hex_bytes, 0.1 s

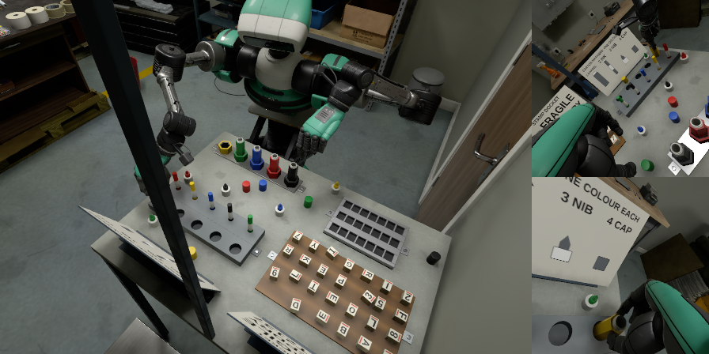R -288 696 560, 0 100 0, -89 0 -46, 12, tips 15 27 124, 15 64 126, 6 44 73, -10 40 65, -21 39 59. L 139 576 617, 0 100 0, 76 1 64, 26, tips 15 -18 125, 15 -76 125, 7 -43 74, -10 -40 66, -21 -40 59. Base. Camera 1639, 2 75 67, 100 -3 0

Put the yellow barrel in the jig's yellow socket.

7F38037487EE81081DFFF8008008008008008008018017F08008007F0800800800800800800800800800B9D800800800800800800800800800800800800800800800800800800
